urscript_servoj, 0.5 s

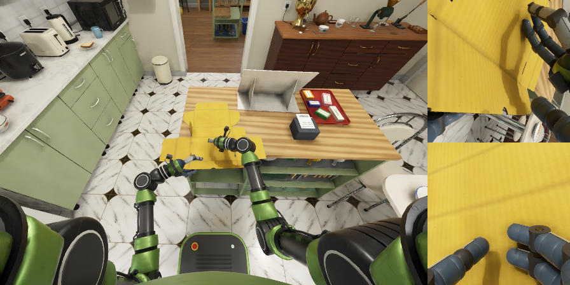R joints -11 6 98 56 -62 85, 619 -10 26, 58 29 -76, 1 -94 -34, 15, tips 0 -17 146, 12 16 146, -12 13 144. L joints 12 -17 114 96 -70 95, 458 84 65, 43 -72 -54, 28 -46 84, 62, tips 0 38 146, 12 -45 147, -12 -38 147. Torso joints 590. Base. Head 0 54. Camera 101 1 746, 58 0 -81, 0 -100 0
servoj([-0.1913, 0.1102, 1.7119, 0.9695, -1.0758, 1.4821]) # right
rq_move(224) # right
set_thumb([0.000, -0.017, 0.146]) # right
set_index([0.012, 0.016, 0.146]) # right
set_middle([-0.012, 0.013, 0.144]) # right
servoj([0.2106, -0.3033, 1.9920, 1.6674, -1.2237, 1.6574]) # left
rq_move(129) # left
set_thumb([0.000, 0.038, 0.146]) # left
set_index([0.012, -0.045, 0.147]) # left
set_middle([-0.012, -0.038, 0.147]) # left
set_torso([0.590])
set_base([0.000, 0.000, 0.0000])
set_head([0.0010, 0.9490])

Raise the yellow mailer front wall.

servoj([-0.1902, 0.1072, 1.6766, 0.9833, -1.0641, 1.4583]) # right
rq_move(187) # right
set_index([0.012, 0.015, 0.146]) # right
set_middle([-0.012, 0.051, 0.151]) # right
servoj([0.0283, -0.0541, 2.0933, 1.0597, -1.2218, 2.1825]) # left
rq_move(163) # left
set_thumb([0.000, 0.039, 0.146]) # left
set_index([0.012, -0.029, 0.145]) # left
set_base([0.000, 0.000, -0.0004])
